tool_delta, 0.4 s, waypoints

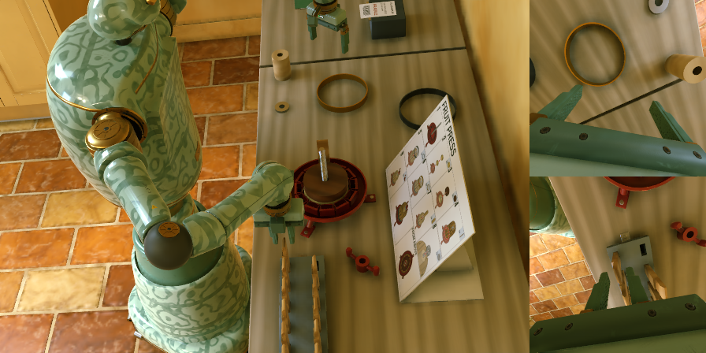R -138 1347 1012, 0 100 1, 100 0 -8, 28. L 11 1336 1714, 0 100 0, -74 0 67, 110. Base. Camera 1489, -10 74 67, 99 13 0

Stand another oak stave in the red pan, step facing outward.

R495499534500499494500 L499500500 B500500500
